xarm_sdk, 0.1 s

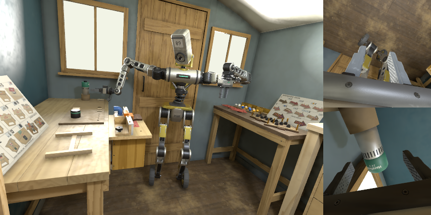R 35 -774 1001, 2 -100 0, 100 2 7, 92. L 336 270 1093, 1 0 -100, 51 -86 1, 42. Base. Camera 1449 -204 1251, -97 3 -25, 1 100 10
right.set_servo_cartesian([34.6, -774.1, 1000.5, 93.4, 86.0, 4.7])
right.set_gripper_position(712)
left.set_servo_cartesian([336.5, 269.9, 1092.6, 179.7, -0.3, 30.4])
left.set_gripper_position(322)
base.move(0.0, 0.0, 0.0)

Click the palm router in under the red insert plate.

right.set_servo_cartesian([15.9, -787.2, 998.7, 151.1, 89.7, 63.5])
left.set_servo_cartesian([336.7, 269.9, 1092.3, 179.7, -0.3, 30.4])
